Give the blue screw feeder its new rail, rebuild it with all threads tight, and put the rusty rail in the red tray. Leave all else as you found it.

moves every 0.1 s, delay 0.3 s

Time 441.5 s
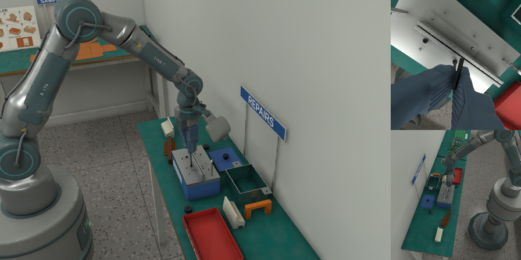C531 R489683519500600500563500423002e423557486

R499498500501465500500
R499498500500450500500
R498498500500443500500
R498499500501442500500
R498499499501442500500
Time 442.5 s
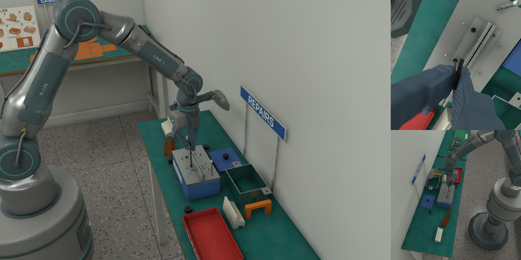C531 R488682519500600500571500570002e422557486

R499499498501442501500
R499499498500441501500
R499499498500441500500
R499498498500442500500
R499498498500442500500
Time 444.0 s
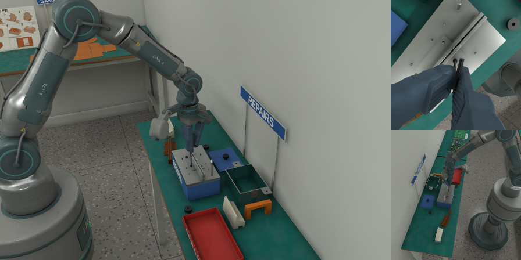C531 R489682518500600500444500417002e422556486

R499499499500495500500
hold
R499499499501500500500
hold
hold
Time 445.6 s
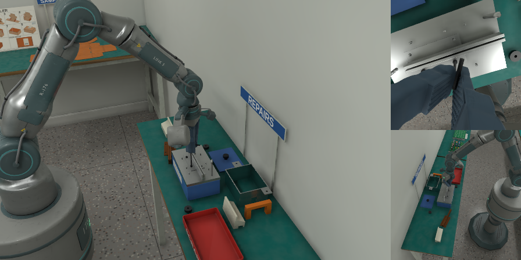C531 R489683518500600501472501404002e423557486

R498499499500558500500
R498499499500557501500
R498499499501558501500
R498499500501558500500
R498499500501558499500
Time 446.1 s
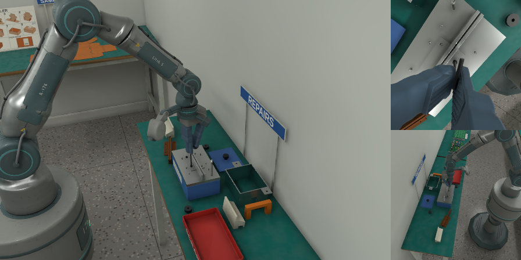C531 R489683518501600499411500454002e422557486

R499499500500558500500
R499499500501558500500
R499499500501558499500
R499499501501558499500
R500499501500558499500
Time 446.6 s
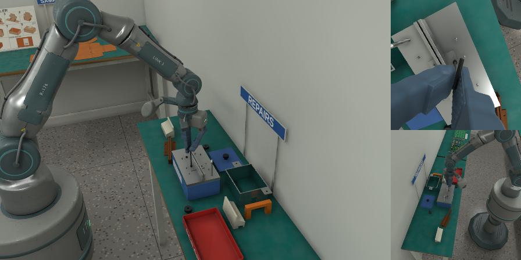C531 R488683518500600498420501559003e423557487

R500499500500558499500
R500499500500558499500
R500499500500558499500
R500499500500558499500
R500499499500558498500
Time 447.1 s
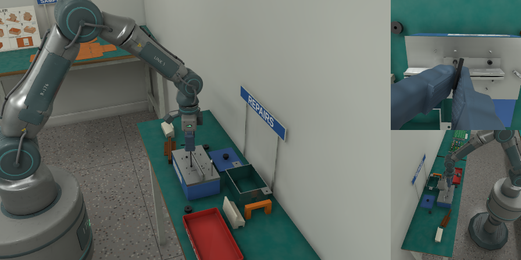C531 R488683519499600499517501598003e423557487

R501499499500558499500
R501499499500558499500
R501499499499558499500
R500499499499558499500
R500499498500558499500
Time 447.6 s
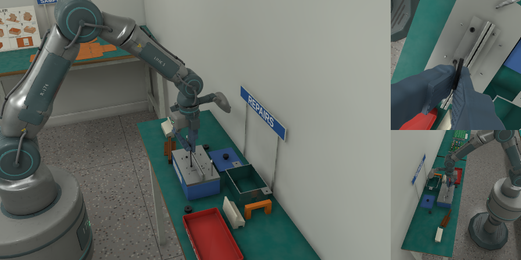C531 R489683519499600501596501528002e423557486

R500499498500558500500
R500499498500554500500
R500499499499533500500
R499498499500511500500
hold
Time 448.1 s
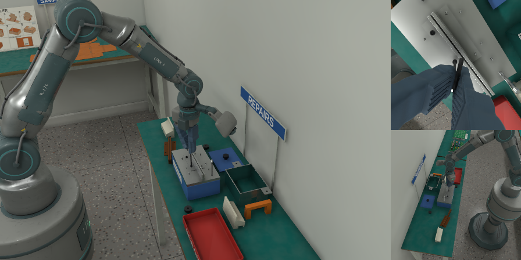C531 R489683519500600501570501428002e423557486

hold
R499496499500498500500
R499495499500494500500
R499495499500488500500
R499496500500480500500
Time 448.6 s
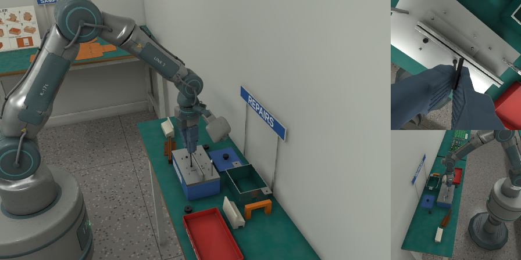C531 R489683519500600501563501423003e423557486

R499497500500464500500
R499498500500450500500
R499499500501444500500
R498499500501442500500
R498499499501442500500
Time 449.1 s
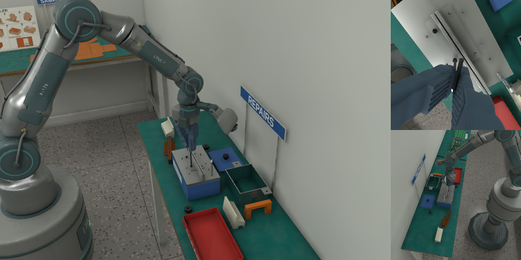C531 R489681519500600500595500467003e422557486

R498499499501442500500
R498499499501441500500
R498498499501441500500
R498498498500442500500
R498499498500442500500
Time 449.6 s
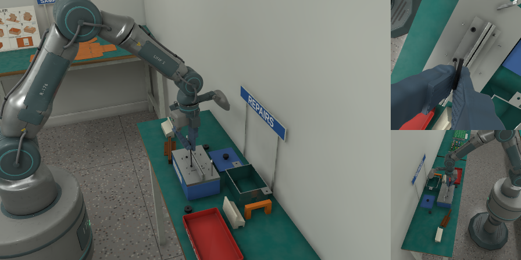C531 R488682519500600500571500570003e422557486

R498499498500441501500
R499498498500441501500
R499498498500442500500
R499499498500442500500
R499499498500441500500
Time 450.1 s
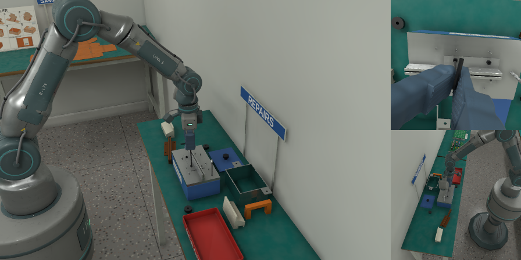C531 R488681519500600499457501591003e422556486

R500499498500441501500
R500498498500442500500
R501499498500442500500
R500499498500441500500
R500499499500441500500
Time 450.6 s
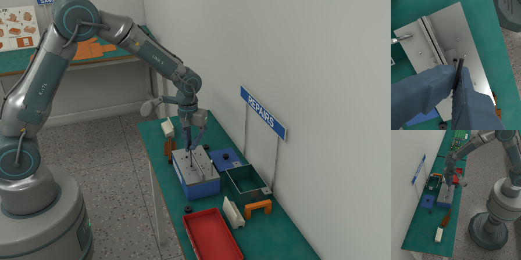C531 R488682518500600500401500513003e422556486

R500498500500442499500
R500498500500444499500
R500499499500455499500
R500500499500469500500
R500499499500484500500
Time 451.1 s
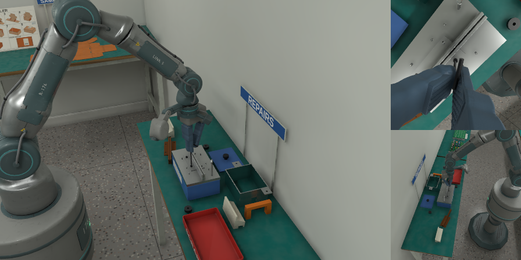C531 R489681518501600500444501417003e422556486

hold
R499499499500499499500
hold
R499499499500500500500
R499498499
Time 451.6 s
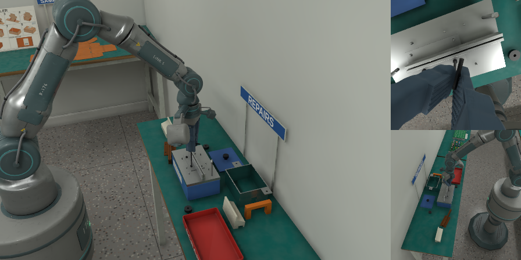C531 R489682518501600500471501404003e422556486

hold
R499500499
R499501500
R499501500
R499500499
R499500499
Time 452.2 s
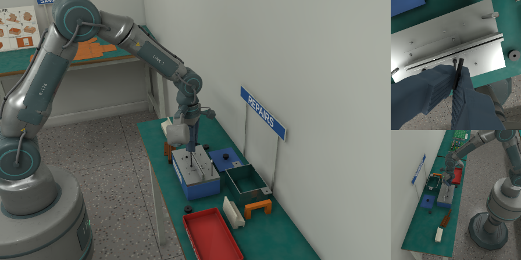C531 R489682518501600500471501404003e422557486

R499501499
hold
hold
hold
hold
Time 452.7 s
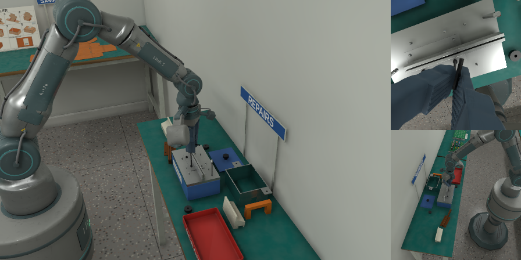C531 R489683518501600500471501404003e423557486

R499499499500524500500
R498499498500549500500
R498499499500558500500
R498499499500558500500
R498499499501558500500
